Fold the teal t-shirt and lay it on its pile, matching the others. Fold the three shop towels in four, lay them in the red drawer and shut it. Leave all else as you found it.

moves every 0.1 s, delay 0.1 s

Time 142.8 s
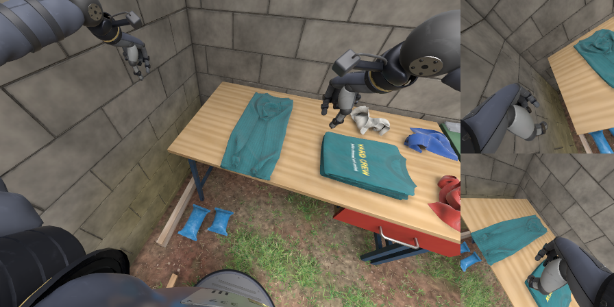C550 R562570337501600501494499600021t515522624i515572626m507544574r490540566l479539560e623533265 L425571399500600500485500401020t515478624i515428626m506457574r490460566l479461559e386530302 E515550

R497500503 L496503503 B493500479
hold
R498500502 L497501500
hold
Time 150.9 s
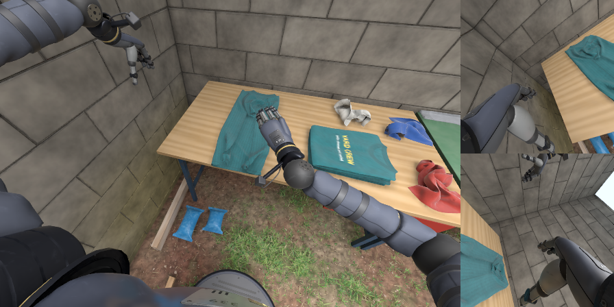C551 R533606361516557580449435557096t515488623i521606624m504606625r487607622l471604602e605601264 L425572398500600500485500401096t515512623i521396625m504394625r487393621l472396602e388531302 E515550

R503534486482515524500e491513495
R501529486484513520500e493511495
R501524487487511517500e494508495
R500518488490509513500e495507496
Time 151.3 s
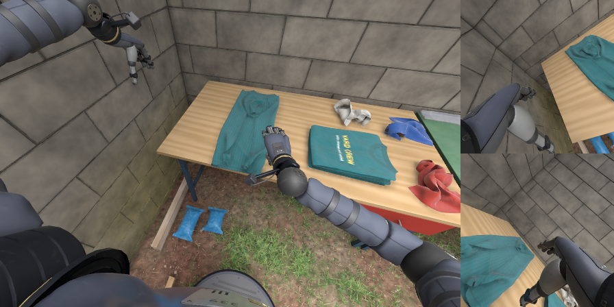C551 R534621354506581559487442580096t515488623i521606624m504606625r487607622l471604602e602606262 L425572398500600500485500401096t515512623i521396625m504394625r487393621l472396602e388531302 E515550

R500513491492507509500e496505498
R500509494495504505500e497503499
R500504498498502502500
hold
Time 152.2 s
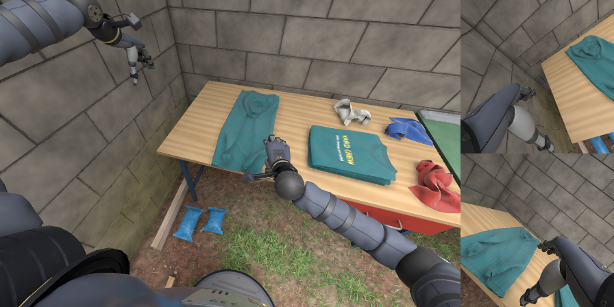C551 R534627351501587550502450587096t515490624i521605624m504606625r487606622l472604602e600609260 L426573398500600500485500401096t515511623i521396625m504395625r488394621l472396603e387531301 E515550

R499504500501500500500t500512500i500488500m500488500r500490499l500493504 L527519480506504498500t500489500i500509499m500512500r500512500l500505503
R499506501t500506500i500489500m500488500r500489500l500489504 L529521479506505498500t500493499i500508499m500512500r500511500l500507503
R499507501501500500500t500505500i500499500m500499500r500493500l500494503 L529522480506505498500t500498500i500501500m500501500r500506500
R499507501t501516499i500494500m500497500r500494500l500494501 L528523482506505498500t501485499i500508500m500504499r500505500l500508502e494506494
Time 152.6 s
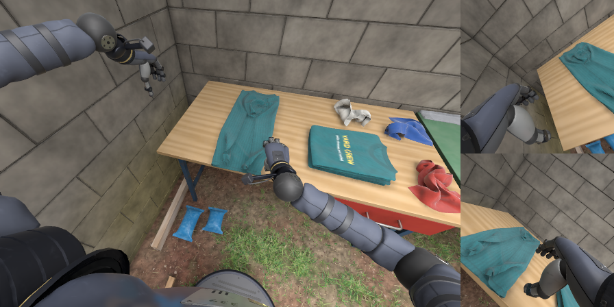C551 R533629351501586551501449586067t515507624i521589626m504589625r487591622l472593608e599610260 L437581390503600509479509403067t515493625i521411625m504411625r488411621l472405607e383535297 E515550

R499507501501500500500t500502500i501500500m500499500 L526524483506505497500t500497500i500502500m500501500r500502500
R499508501t501510500i500493500m500494500l500498500 L525524483506504497500t501487499i500508500m500506500
R499508501501500500500t500493500i500498500m500497500 L524526483506504498500t500506500i501500500m499503500e497515500
R499508501501500500500 L523526485506505498500i500499500e498517502
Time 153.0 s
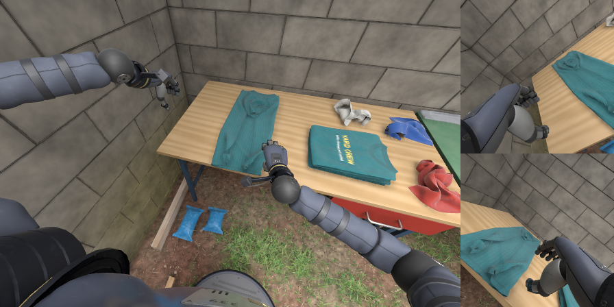C551 R533632352501585552501448585056t515515624i521585626m504586625r487585622l472587609e598611259 L449591383507598518473519406054t515485624i521416625m505414625r488415621l472413609e381539296 E515550

R499509501501500500500 L522527487506505497500i500498500e500514503
R499510501501500500500 L521528487507505497500
R499510501501500500500 L520528487507505498500
R498509501502500500500 L518528488506504498500
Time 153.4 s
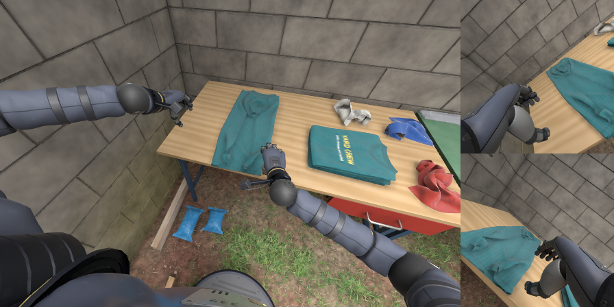C551 R532636352501585553501447585059t515510624i521584626m504585625r487585622l472587609e597613257 L459603377512596527467530410059t515490624i521416626m504416625r488415621l472413609e381545297 E515550

R499511500 L518528490506504498500
R499511500 L517529490507505498500
R499511501501500500500e498501499 L516530491507505498500
R499511501 L513530492507505497500
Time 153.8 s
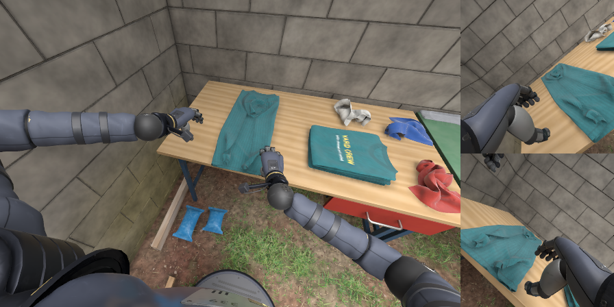C551 R532641353501584555501445584060t515510624i521584626m504585625r487585622l472587609e595615256 L467616372517592535462539416059t515491624i521416626m504416625r488415621l472413609e382553300 E515550

R499511501501500500500 L512530493506505497500
R498512501 L512531494505503498500e509519508
R498512501501500500500 L511532495504502499500
R499513501 L511533496504502498500
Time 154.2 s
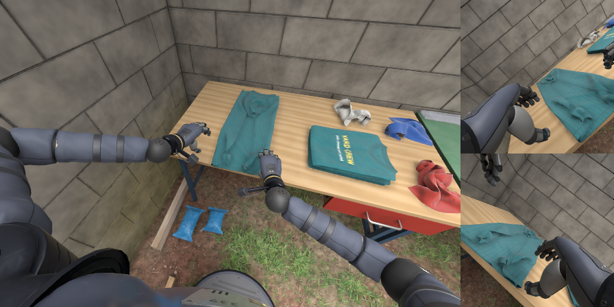C551 R531646353501583556501444583060t515510624i521584626m504585625r487585622l472587609e594616255 L473629369523588542459547422059t515491624i521416626m504416625r488415621l472413609e386562303 E515550

R499515501 L510535496504502498500
R499515501 L509536497504501498500
R499516501501500500500 L508535498504501498500e515524506
R499515501 L507533499503502498500
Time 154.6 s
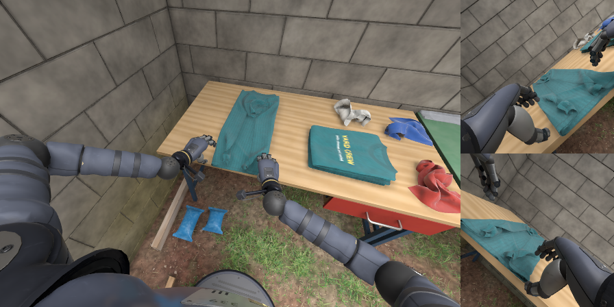C551 R531653354501583556501444583060t515510624i521584626m504585625r487585622l472587609e591618254 L478645368526585546458553426059t515491624i521416626m504416625r488415621l472413609e391574305 E515550

R499513500 L506529500502502499500
R499509500 L504522500502501499500
R499506500 L502514500
R500503500 L501507500
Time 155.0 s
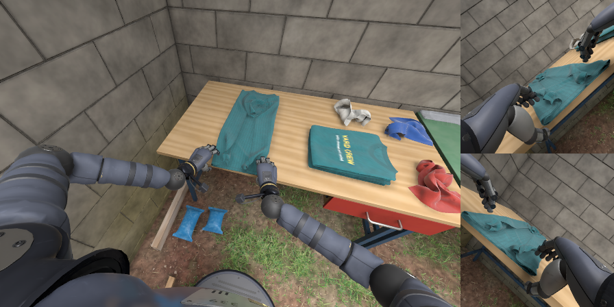C551 R530658354501582557502443582060t515510624i521584626m504585625r487585622l472587609e589620253 L481657368529582549458557429059t515491624i521416626m504416625r488415621l472413609e396582306 E515550

hold
L500500500
hold
R500500500
R499501500 L499502499
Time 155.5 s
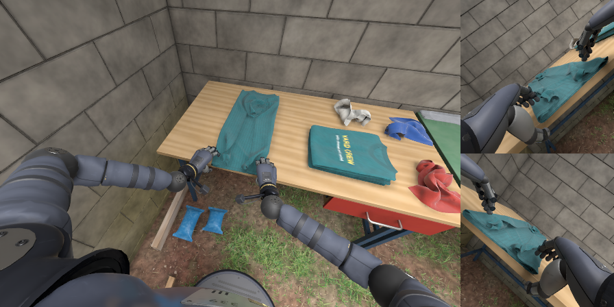C551 R530659354501582557502443582060t515510624i521584626m504585625r487585622l472587609e589620253 L481659368530582549458557430059t515491624i521416626m504416625r488415621l472413609e397584306 E515550

R499503500 L499504499
R499506500e499500502 L499505499
R499508501e498500502 L499507498
R499508501e497501501 L500508497
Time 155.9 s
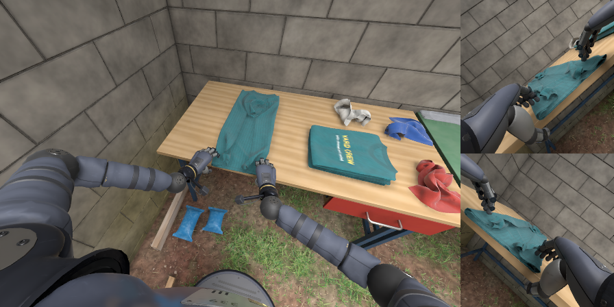C551 R530661354501582557502443582060t515510624i521584626m504585625r487585622l472587609e588620253 L480661368529582549458557430059t515491624i521416626m504416625r488415621l472413609e397584306 E515550

R499508500 L500508498
R500507499 L499507498
R499506499 L499506498
R499504499 L500505499
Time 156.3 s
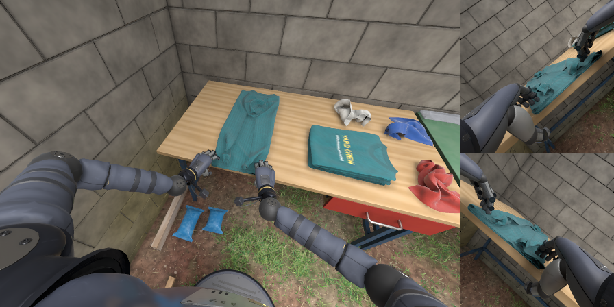C551 R529664354501582557502443582060t515510624i521584626m504585625r487585622l472587609e587621253 L480664366529582549458557430059t515491624i521416626m504416625r488415621l472413609e398586306 E515550

R500503499 L500503500
R500502499 Lm501500500
hold
hold
Rm500499500
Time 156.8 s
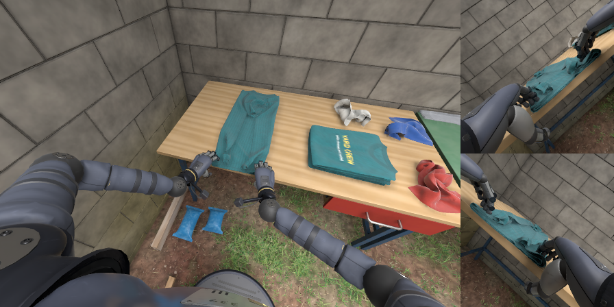C551 R529665354501582557502443582061t515510624i521585626m504585625r487585622l472587609e586622253 L480665366530582549458557430060t515491624i521415626m504415625r488415621l472413609e399587306 E515550

R500501499 L500501499m500501501
R500501498 L500501498
R499501496 L499501497
R498501494i500499499 L499501496
R498501493m500498500 L499501495i500502500
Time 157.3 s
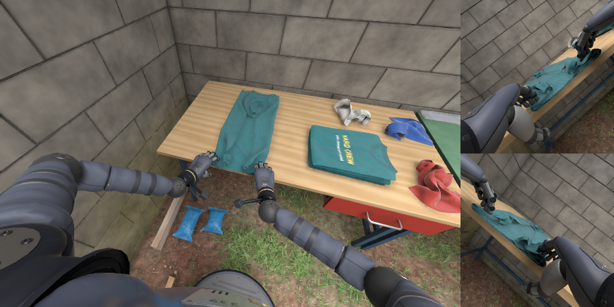C551 R529665353501582557502443582061t515510624i521585626m504585625r487585622l472587609e586622252 L480665366530582549458557430061t515491624i521414626m504414626r488415621l472413609e398587305 E515550

R498500493i500498500 L498501494e499498500
R498500493 L498501493m500503499e499498500
R499501493 L499501494i500503499
R499501493i501498500 L499501494
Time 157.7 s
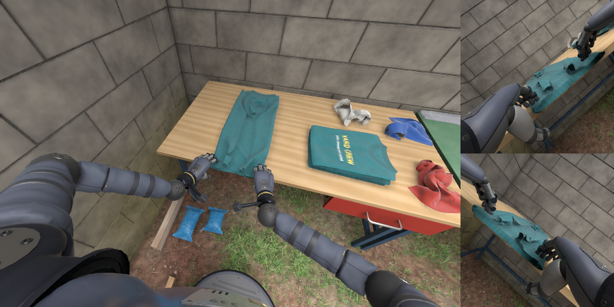C551 R528665350501582557501443582061t515510624i521585625m504585625r487585622l472587609e587622250 L479665363530582549458557430061t515491624i521415625m504415626r488415621l472413609e397587305 E515550

R498500493m499498500 L499501494
R498500495 L499501495i500502500
R499501497i500498500 L499501497
R499501498 L499501498i500502501
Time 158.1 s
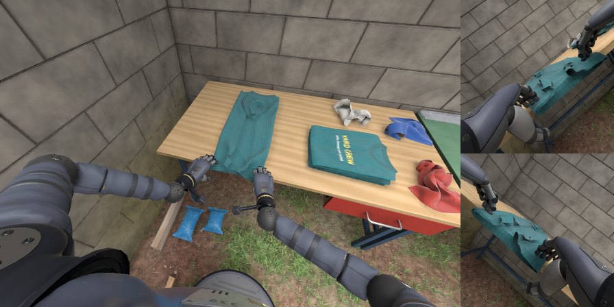C551 R527665347501582557501443582060t515510624i522584625m503585626r487585622l472587609e587623248 L479665361530582549458557430060t515491624i521416625m504415625r488415621l472413609e396587304 E515550

Rm500498499
hold
Rm501497499 Lm500503500
Ri499498500
Rm501498500
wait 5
Ri500498501m500498501
hold
R500501500502500500500t500506500i500494500m500494500r500495500l500495500 L500501500501500499500t500495500i500506500m500506500r500505500l500506500
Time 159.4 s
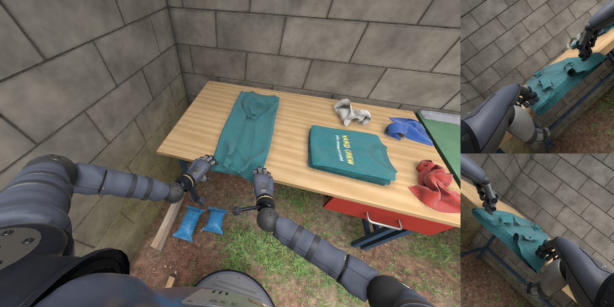C551 R527665347501582557502443582060t515510624i521584625m504584625r487585622l472587609e587623248 L478665361530582549458557430060t515491624i521416626m504416625r488415621l472413609e396587304 E515550

R500502501506500500500i500496499 L501502501505500497500i500505500m500505500
R500503501510500500500r500495500l500495500 L501504501509500495500t500495500i500505500m500505500r500505500l500505500
R500504501512500500500t500504500i500495500m500495500r500495500l500495500e494504496 L501504501510500494500t500496500i500505500m500505500r500505500l500505500
R500503502513500500500t500504500m500495500r500495500l500495500e494503499 L501504501511500493500t500496500i500505500m500505500r500505500l500505500
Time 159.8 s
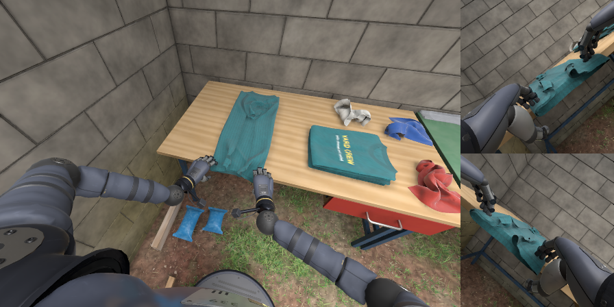C551 R527665347501577564502436577052t515515624i521581625m504581626r487581622l472581609e586625246 L479666361533576555460564435052t515486624i521419626m504419625r488420621l472419609e397590303 E515550

R500503502513500499500i500495500m500495500r500495500l500495500 L501503501511500493500t500496500i500505500m500505500r500505500l500505500
R499503501512500499500t500503500i500495500m500494500r500495500l500495500 L502502501510500494500t500496500i500505500m500506500r500505500l500505500
R499502501510500500500t500503500i500495500r500495500l500495500 L502502501509500495500t499496500i500506500m500506500r500505500l500505500
R500501501508499500500t500504500i500495500m500494499r500495500l500495500 L502501501506500496500t499496500i500506500m500506500r500505500l501505500
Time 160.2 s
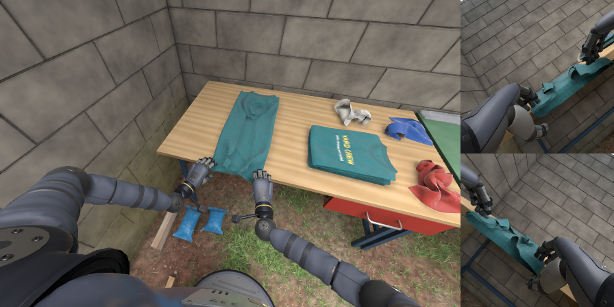C551 R527666348502563578501422563043t515519624i521577625m504576626r487574622l472575609e583626246 L479666362540563567467578446044t516482624i521423626m504423626r488426621l472426609e401596301 E515550

R500499502i500495500m500493499r500495500l500495500 L502499501503500498500t500496500i500506499m500507499r500505500l501505500
R500498502t499504500i500494500r500495500l500495500 L502498501t500496500i500507499m500507499r500505500l500505500
R500498502i500494500m500494500r500495500l500495500 L501498502t500495500i500506500m500507499r500505500l500505500
R500498502t500504500i500494500m500494500r500495500l500495500 L501498502t500495500m500506500r500505500l500505500
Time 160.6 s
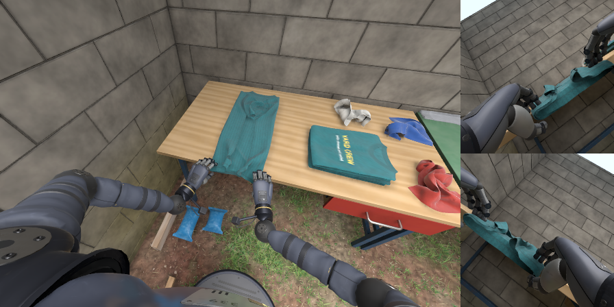C551 R527665349501557582501418557034t515523624i521572626m504571626r487568622l472568609e582626247 L480665363542557570470582451033t515477624i521429625m504429626r488432621l473432609e403598301 E515550

R500498502t500504500i500493499m500494499r500495500l501495500 L501498502t500495500i500505500m500506500r500505500l500505500
R500498502t500504500i500493499m500494499r500495500l501495500 Lt500495500i500507500m500506500r500505500l500505500
R500498502t500504500i500493499m500494499r500495500l500495500 L501498502t500495500i500507500m500507499r500505500l500505500
R500498502t500504500i500495500m500495500r500494500l500495500 L501498502t500495500i500507499m500507499r500505500l500505500
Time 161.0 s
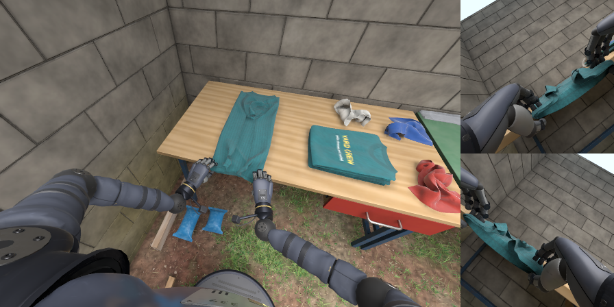C551 R527664350501557582501418557024t515527624i521566625m504566625r487562622l473562609e582626247 L480664363542557570470582451022t515471625i521434626m504434626r488439622l472439609e403598302 E515550

R500498502t500505500i500495500m500495500r500494500l500495500 L501499502t500495500i500508499m500507499r500505500l500505500
R500498502t500505500i500494500m500494500r500494500l500495500 L501499502t500495500i500508499m500507499r500505500l500505500
R500498502t500505500i500494500m500494500r500494500l500495500 L501498502t500495499m501507499r500505500l500505500
R500498502t500505500i500493500m500494500r500494500l500495500 L501499502t500494499i500507499m501507499r500505500l500505500
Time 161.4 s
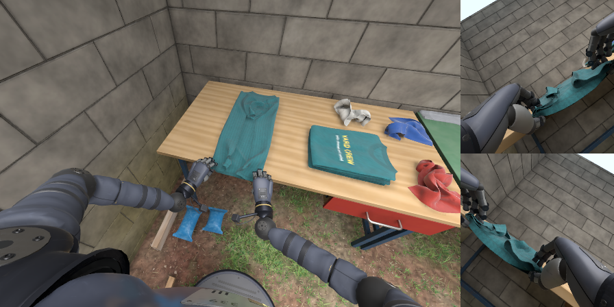C550 R527663351501557582501418557014t515532624i521561626m504561626r487555622l472556609e582626248 L481663364542557570470582451010t515465625i521440626m503440626r488445622l472445609e402597302 E515550

R500499502t500505500i500493499m500493499r500494499l500495500 L501499501i500507499m500507499r500505500l501505500
R500499502t500506500i500492499m500493499 L501500501t500495500i499507499m500507499r500505500
Rt500507500i500492499m500492499 Lt500495500i499502499m500507499
Rt500505499i500497499m501492499 Lt500496499i499504499m500503499r500501500l500499500
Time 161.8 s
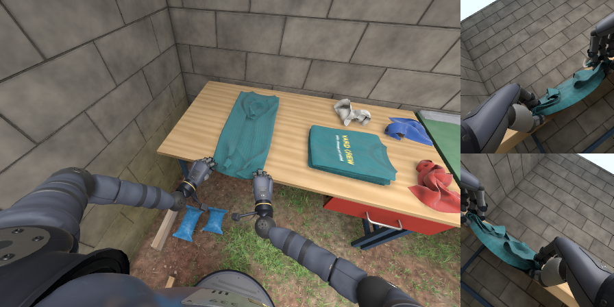C550 R527662351501557582501418557007t515535625i521556627m503556627r487549622l472550609e582625248 L481662365542557570470582451004t515463625i522444626m504444627r488451622l472451609e402597302 E515550

Rt500508498i499493498m501495498 Lt501483494i499512496m501508496r500501500l500499500
Rt501521493i499486495m501492496 Lt503471487i499519493m501511494
Rt502532487i498479492m501489494r501499500 Lt504466483i498522491m501513494l500501500
Rt503538482i497476490m501487493 L500502500
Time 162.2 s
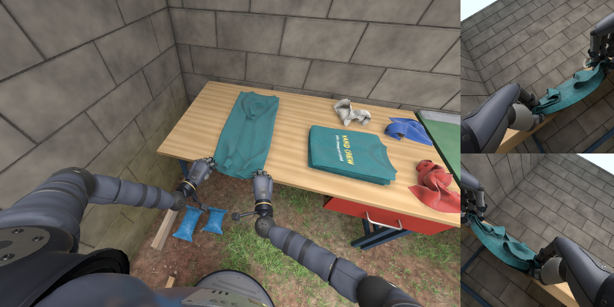C550 R527661352501557582501418557004t516536626i522556627m504554628r487548622l472549609e582625248 L481662365542557571470582451001t515461625i522445626m504444627r488453622l473450609e402597302 E515550

Rt503537482 Lm501513494
Rm501486493 Li495520491
hold
Rt503538482
hold
R500502499499500500500 L500502499e501497503
R499498495497500500500 L498498494497501501500
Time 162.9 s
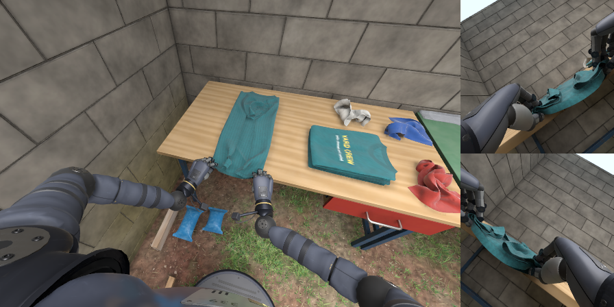C550 R527661352502557582501418557003t517537626i524555627m504554627r487549622l472549609e582625248 L481662365542557571470582451000t516459624i525446627m503445627r488453622l473452609e402597302 E515550

R498494489494500500500 L497493489495500503500
R496491481490500500500i495476490 L494490482492500505500
R494489475488500500500 L493488476490500506500
R493489473487500500500e510499488 L492489473489500507500
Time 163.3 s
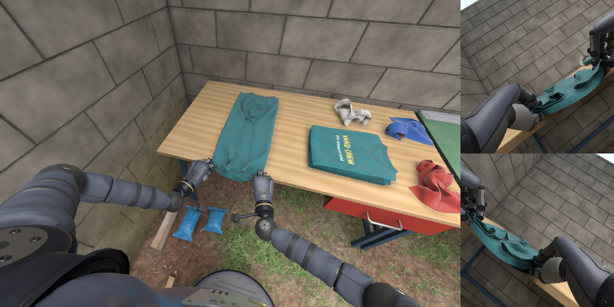C551 R526659346502564577501423564002t517537626i523554627m504554627r487549622l472549609e585626243 L480659360539564566467577445000t516459624i525446627m503446626r488453622l473452609e397592301 E515550

R492491472487500500500e509499491 L492491473488500507500
R492493473487500500500e506500492 L492493473488501506500
R491494472486500501500t503539481m501486493e503500493 L493493472489501506500
R491493472486500500500e502500495 L493493472489500507500
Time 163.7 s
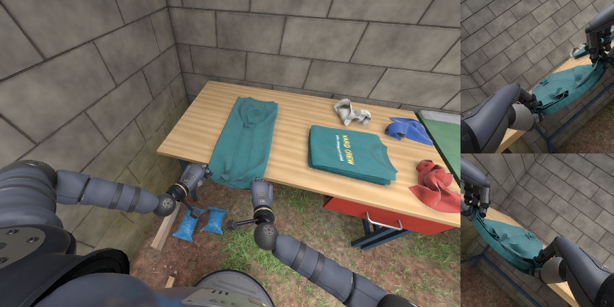C551 R523656334501578563501437578002t516536626i523553626m504554627r487548622l472549609e589626239 L476656347532578553460562433000t516459624i525446627m503446626r488453622l473452609e388583297 E515550

R492493472487500500500e500501496 L492493472489500507500
R492494473487500500500e498502496 L492494472489500507500
R491494473487500500500i496478490e496502497 L493494473489500507500
R491494473487500500500e495503498 L493495472489500507500
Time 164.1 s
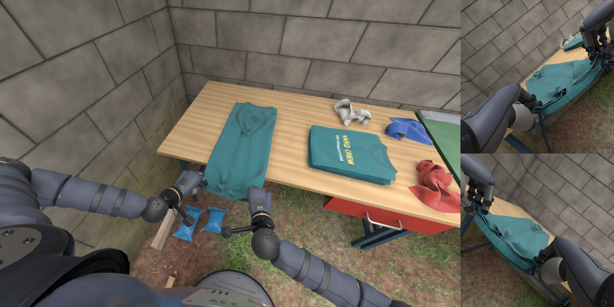C551 R519653321501589546501454589002t516536626i522553626m502553627r488548622l472549609e589626237 L472653334523589539454546424000t516459624i525446627m503446626r488453622l473452609e382577294 E515550

R492495473488500500500e494503498 L492495473489500506500
R493495475489500500500i496478490e493503498 L493495475490500505500
R494496479490500500500e493503499 L495496479492500505500
R495498485492500500500 L496498485494500504500
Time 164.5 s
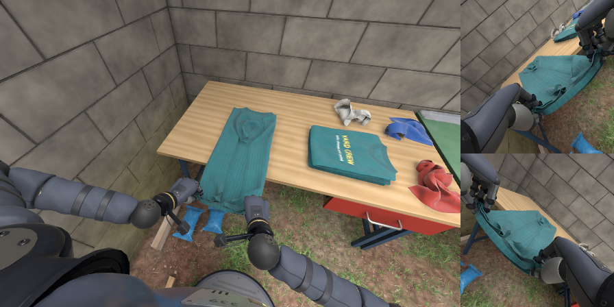C551 R515651308501596529501471596002t516536626i523553626m502552627r488548622l472549609e587627236 L469651322515596524451529418000t516459624i525446627m503447626r488453622l473452609e379572291 E515550

R497499490495500500500 L497499490496500503500
R499499495 L499499495
R499499499499500500500 L500499498499500500500
R500500500 L500500500
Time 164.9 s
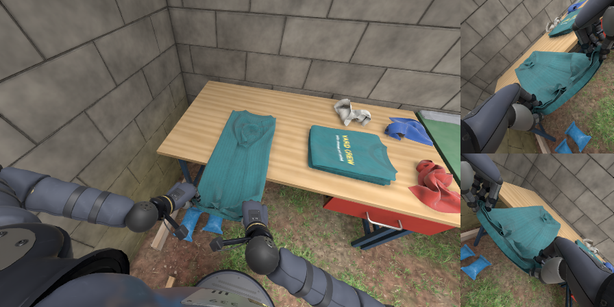C551 R514651303501598521501479598002t516536626i522553626m502552627r488548622l472549609e585628235 L467651317510598518450521416000t516459624i525446626m503447626r488453622l473452609e378571290 E515550

hold
hold
hold
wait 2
R501493502 L501493503
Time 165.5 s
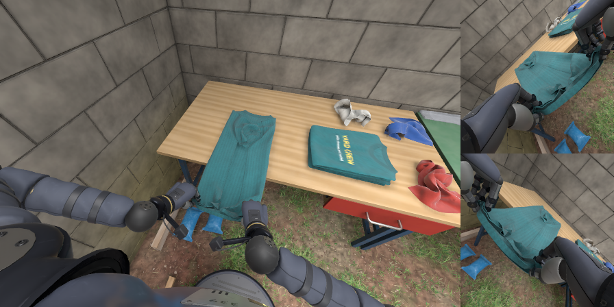C551 R514651303501598521501479598002t516536626i522553626m502552627r488548622l472549609e584628235 L467651317511598518450521416000t516459624i525446626m503447626r488453622l473452609e378570290 E515550

R502484506499501500500 L502484506499500501500
R502476510 L503476509
R503471512498500500500e496496521 L504470512499500501500
R505468514 L504468514498500501500
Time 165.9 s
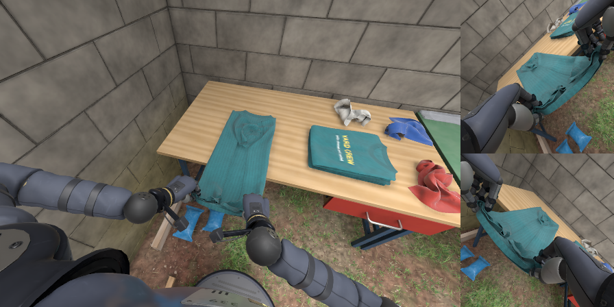C551 R514643306501598519502481598002t516536626i522553626m502552627r488548622l472549609e583628239 L468643320510598517450520416000t516459624i525446626m503447626r488453622l473452609e377567290 E515550

R505469516498500500500 L505469516
R505470517498500500500 L506470517499501501500
R505471517498500500500 L505471518499500501500
R506472518 L505472518499500501500e503487507
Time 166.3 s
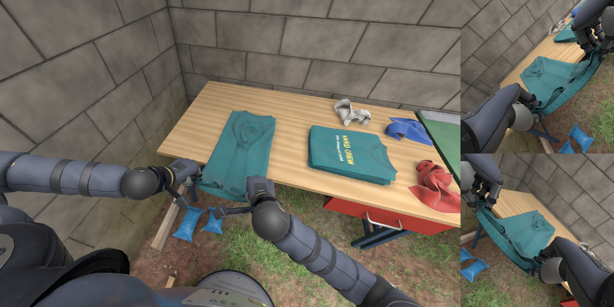C551 R517629313500599517502483599002t516536626i522553626m502552627r488548622l472549609e580625249 L470629327509599515449517416000t516459624i525446626m503447626r488453622l473452609e376562290 E515550

R506473519498500500500 L506473518498500501500
R506474519 L507474519
R506475520498500500500e498486527 L506475520498500501500
R506475521498500500500e506478531 L506475521498500501500
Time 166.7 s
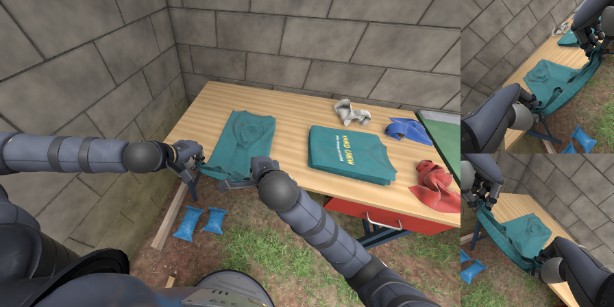C551 R519618322500599514502486599002t516536626i522553626m502552627r488548622l472549609e577621259 L473618335507599512449514415000t516459624i525446626m503447626r488453622l473452609e378557294 E515550

R507476523498500500500e512471533 L507476523498500501500
R508477524497500500500e515466532 L508477524498500502500
R508477525497500500500e516464529 L508477525498500502500
R508478526498500500500e516463526 L508478527498500501500
